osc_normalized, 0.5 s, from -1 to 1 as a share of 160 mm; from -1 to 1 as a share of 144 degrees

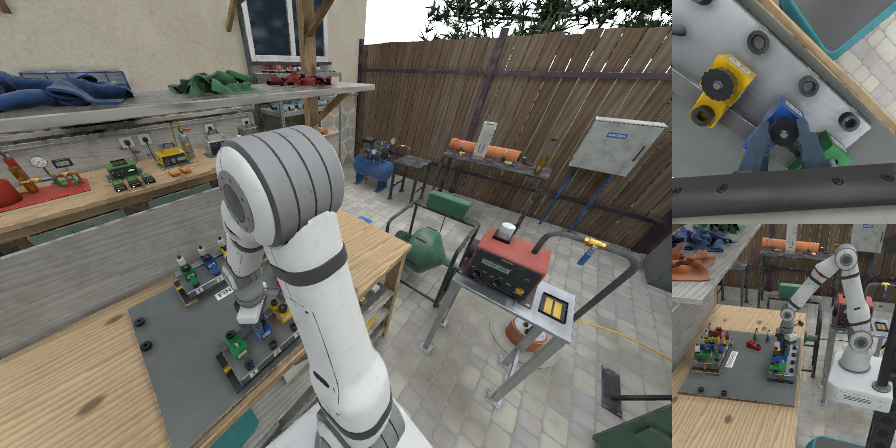R 413 56 115, 0 0 -100, -82 58 0, 26. Base. Camera -6 98 728, 65 -49 -58, -60 -80 0

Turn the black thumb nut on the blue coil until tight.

[0.000, 0.000, 0.000, 0.000, 0.000, 0.002, 0.33, 0.000, 0.000, 0.000]
